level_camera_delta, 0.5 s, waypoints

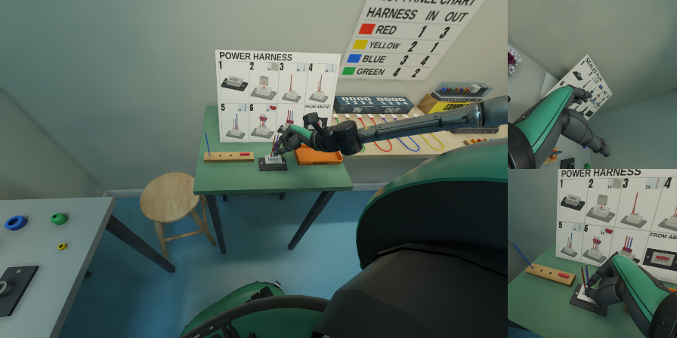R 97 428 428, -60 80 -3, -7 -1 100, 0, tips 15 38 124, 16 53 126, 7 44 72, -10 41 64, -22 40 57. L -563 237 -197, -6 -13 99, 98 -20 3, 96, tips 15 12 123, 21 -106 124, 4 -106 125, -13 -107 122, -28 -104 102. Base. Head -29 45. Camera 501, 4 78 63, 100 -6 0

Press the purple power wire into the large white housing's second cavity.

R500494500499500499500t501509497i501491497m500500497r500500497l501501498 L500500500 B500500500
